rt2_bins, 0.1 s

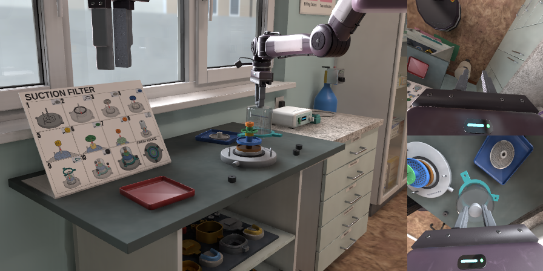R 465 -570 167, 0 1 -100, 54 -84 -1, 31. L 401 495 398, 0 0 -100, 0 100 0, 30. Base. Camera 97 959 438, 35 -90 -25, -93 -36 1

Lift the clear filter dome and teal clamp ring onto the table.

0 128 128 120 128 128 128 209 128 128 128 128 128 128 185 128 128 128
